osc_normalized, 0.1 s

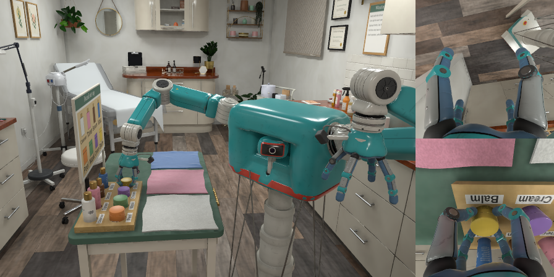R 467 -433 862, 12 -7 -99, 98 19 10, 41, tips 0 -27 123, 26 0 123, 0 28 123, -28 0 123. L 373 443 1136, 0 -1 -100, 0 -100 1, 126, tips 0 73 123, 73 0 123, 0 -73 123, -73 0 123. Base. Camera 1033 704 1426, -64 -72 -29, -75 66 2

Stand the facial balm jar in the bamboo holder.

[0.000, 0.000, 0.000, 0.000, 0.000, 0.000, 0.38, 0.000, -0.019, 0.007, 0.026, 0.000, 0.007, 0.000, 0.026, 0.007, -0.025, 0.000, 0.006, 0.000, 0.000, 0.000, 0.000, 0.000, 0.000, -1.00, 0.000, 0.000, 0.000, 0.000, 0.000, 0.000, 0.000, 0.000, 0.000, 0.000, 0.000, 0.000, 0.000, 0.000, 0.000]
